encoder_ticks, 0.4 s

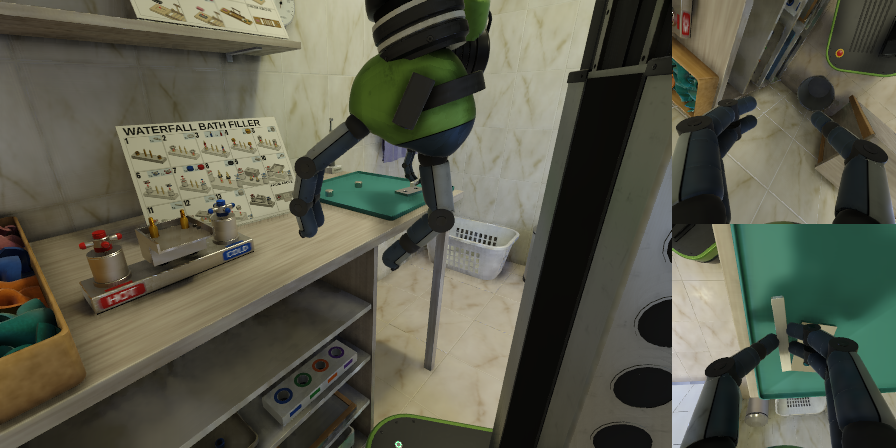R joints 73 1 81 -28 -106 -50, 139 -557 70, 5 -3 -100, 91 -41 6, 7, tips 0 -14 145, 12 11 147, -12 11 147. L joints 0 -44 136 0 -110 -1, 209 220 202, 38 0 -93, -93 0 -38, 60, tips 0 39 145, 12 -38 146, -12 -38 146. Torso joints 836. Base. Camera 164 476 314, 21 -91 -36, -98 -22 -2
2876,2054,2974,1733,843,1475,7,0,-14,145,12,11,147,-12,11,147,2051,1548,3593,2048,799,2042,60,0,39,145,12,-38,146,-12,-38,146,836,0,0,2048

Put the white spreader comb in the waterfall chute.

2609,1915,3157,1697,850,1368,0,0,-6,142,12,4,144,-12,5,144,2050,1548,3593,2048,799,2043,60,0,39,145,12,-39,147,-12,-39,147,836,0,0,2048
